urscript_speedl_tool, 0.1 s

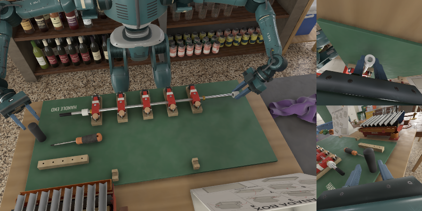R -503 749 504, 70 37 -62, -66 0 -75, 49. L 357 787 684, -60 80 -9, 15 0 -99, 26. Base. Camera 1655, 0 79 62, 100 0 0

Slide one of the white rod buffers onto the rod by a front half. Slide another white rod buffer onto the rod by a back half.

speedl(in_tool([0.009, 0.020, 0.076, 0.00, 0.00, 0.00]), a=5) # right
rq_move(142) # right
speedl(in_tool([0.000, 0.000, 0.000, 0.00, 0.00, 0.00]), a=5) # left
rq_move(252) # left
set_base([0.000, 0.000, 0.00])
